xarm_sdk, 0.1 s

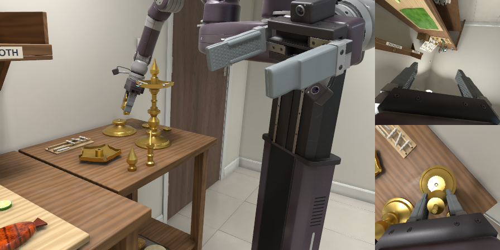R 303 -551 106, 32 3 -95, 11 -99 1, 43. L 293 427 377, 94 13 -31, -18 98 -12, 94. Base. Camera 447 713 403, -31 -91 -28, -95 30 5
right.set_servo_cartesian([302.5, -551.5, 105.6, 179.6, -18.8, 6.6])
right.set_gripper_position(386)
left.set_servo_cartesian([292.8, 427.3, 376.7, -157.9, 70.6, -148.9])
left.set_gripper_position(850)
base.move(0.0, 0.0, 0.0)

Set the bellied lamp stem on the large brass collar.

right.set_servo_cartesian([321.3, -548.2, 104.7, 179.6, -18.8, 6.6])
right.set_gripper_position(296)
left.set_servo_cartesian([293.0, 427.8, 376.5, -157.7, 70.5, -148.6])
